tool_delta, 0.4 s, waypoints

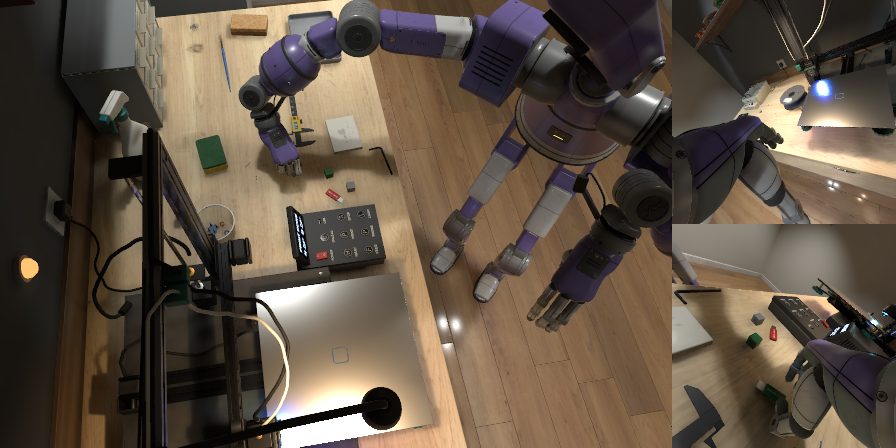R -104 1159 733, 1 100 0, 51 0 -86, 16, tips 17 25 106, 17 69 107, 6 44 74, -10 40 66. L 385 845 288, 0 100 0, 58 0 81, 96, tips 15 12 123, 21 -106 124, 4 -106 125, -13 -107 122. Camera 1179, 2 90 44, 100 -2 0

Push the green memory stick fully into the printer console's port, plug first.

R498500521500500503500t500500499i500500500m500500499r500500500 L500500500
